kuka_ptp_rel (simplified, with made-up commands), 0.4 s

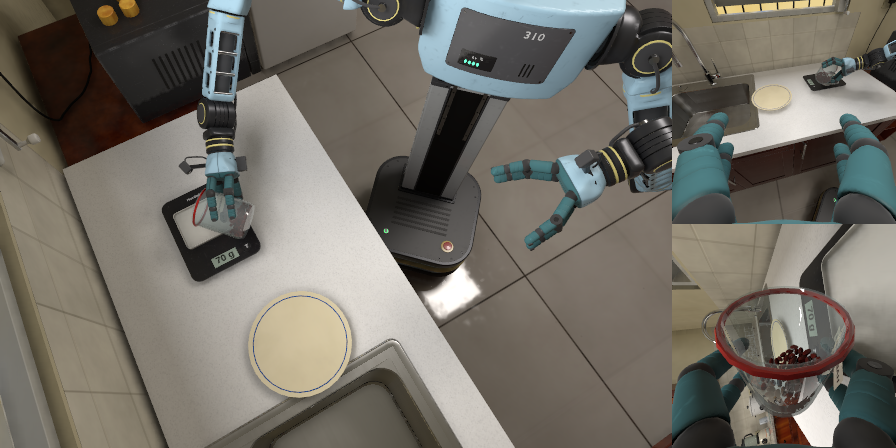R joints 15 98 -59 96 -133 -31 35, 490 -469 996, 86 36 -36, -33 -13 -93, 71, tips 19 -42 131, 19 45 131, -19 45 131, -19 -44 131. L joints 19 32 -6 144 -113 80 -94, 412 71 1199, 48 -75 -44, -85 -52 -5, 112, tips 19 66 131, 19 -66 131, -19 -66 131, -19 66 131. Torso joints 781. Camera 790 -138 1895, -35 -10 -93, -27 96 0

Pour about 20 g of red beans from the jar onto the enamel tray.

R: PTP_REL {A1 -0.30, A2 -0.24, A3 0.14, A4 -0.10, A5 0.45, A6 0.16, A7 1.70}
R: GRIP(55.7)
